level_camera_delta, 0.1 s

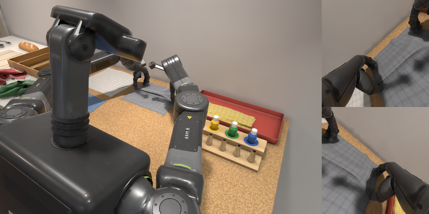R 89 557 911, -1 100 -4, 48 4 88, 58, tips 15 12 124, 24 84 126, 7 86 126, -10 41 66, -21 39 59. L -88 558 1017, -3 100 -4, -60 -5 -80, 57, tips 15 -12 125, 24 -85 125, 6 -83 126, -10 -40 66, -21 -40 59. Base. Camera 1380, 2 56 83, 100 -3 0

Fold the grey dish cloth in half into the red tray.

R494495488509500495493t500503500i500496500m500495500r500500500l501500500 L496494491509500494491t500497500i500505500m500505499r500500500l500500500 B500500500
